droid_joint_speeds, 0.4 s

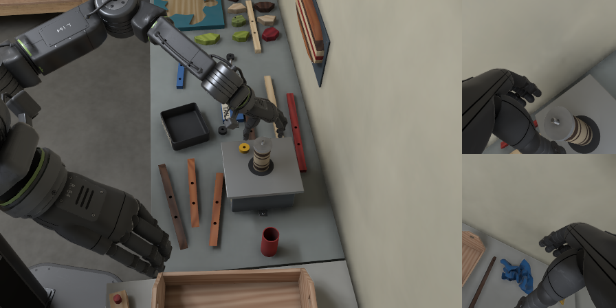R joints 163 19 -147 56 -38 81 -165, 523 -225 669, 0 0 -100, 100 0 0, 81, tips 13 -10 103, 18 89 104, 3 90 105, -11 90 102, -24 88 86. L joints 106 47 -115 84 69 -58 64, 646 299 238, 0 0 -100, -95 -30 0, 70, tips 13 2 105, 18 -80 106, 4 -80 105, -11 -81 102, -23 -81 89. Torso joints 778. Base. Camera 678 -447 1147, -9 60 -80, 99 15 0

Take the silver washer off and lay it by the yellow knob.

[0.00, 0.00, 0.00, 0.00, 0.00, 0.00, 0.00, 0.00, 0.000, 0.000, 0.000, 0.000, 0.000, 0.000, 0.000, 0.000, 0.000, 0.000, 0.000, 0.000, 0.000, 0.000, 0.000, -0.01, -0.01, 0.00, -0.01, -0.01, 0.00, 0.01, 0.13, 0.000, 0.000, 0.000, 0.000, 0.000, 0.000, 0.000, 0.000, 0.000, 0.000, 0.000, 0.000, 0.000, 0.000, 0.000, 0.000, 0.000, 0.000, 0.000]
